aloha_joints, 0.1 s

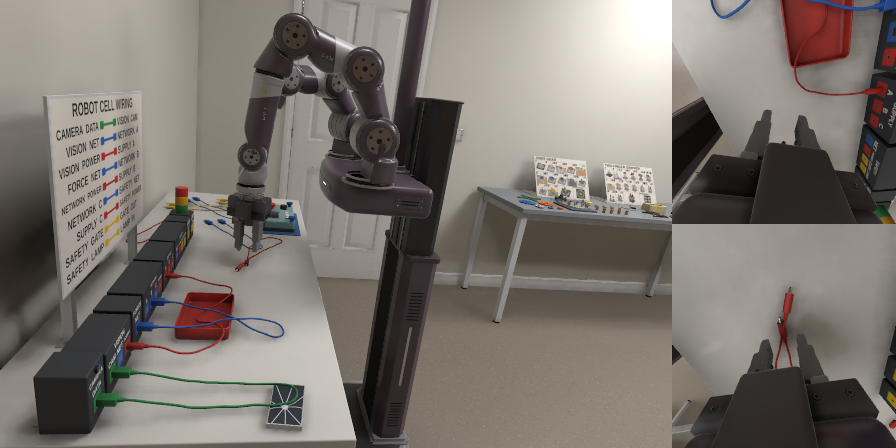R joints -32 40 41 91 0 8 -56, 351 -8 858, 1 1 -100, 100 -5 1, 36. L joints 0 20 41 111 -1 9 71, 343 191 940, 0 0 -100, 94 -35 0, 36. Torso joints 807. Base. Camera 305 1198 1322, -17 -94 -29, -98 14 12
[0.003, 0.342, 0.721, 1.933, -0.022, 0.149, 1.234, 0.38, -0.558, 0.691, 0.712, 1.588, 0.006, 0.136, -0.974, 0.39, 0.807, 0.000, 0.000, 0.000]

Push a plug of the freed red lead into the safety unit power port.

[0.049, 0.342, 0.720, 1.934, -0.020, 0.148, 1.185, 0.38, -0.593, 0.724, 0.684, 1.542, -0.008, 0.179, -0.760, 0.39, 0.807, 0.000, 0.000, 0.000]
